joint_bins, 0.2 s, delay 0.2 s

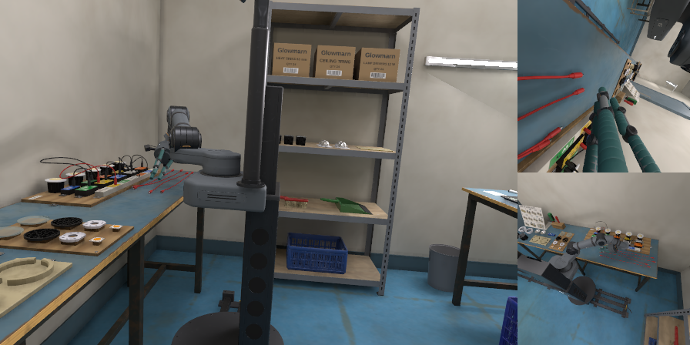R joints 18 50 66 59 -38 144 -9, 385 -244 839, -1 86 -50, -87 24 43, 24. Torso joints 635. Base. Camera -139 1271 1124, 5 -99 -16, -100 -6 6

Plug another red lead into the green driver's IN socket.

131 123 140 117 132 124 132 48 128 128 128 128
